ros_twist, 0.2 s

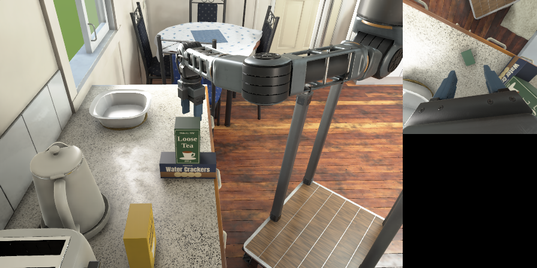R 589 -442 123, 0 1 -100, 17 98 1, 63. Camera 1232 198 694, -60 -55 -59, -68 73 1

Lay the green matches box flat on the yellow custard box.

twist: {linear: {x: -0.018, y: -0.013, z: -0.196}, angular: {x: -0.01, y: 0.01, z: 0.46}}
gripper: {position: 0.063}
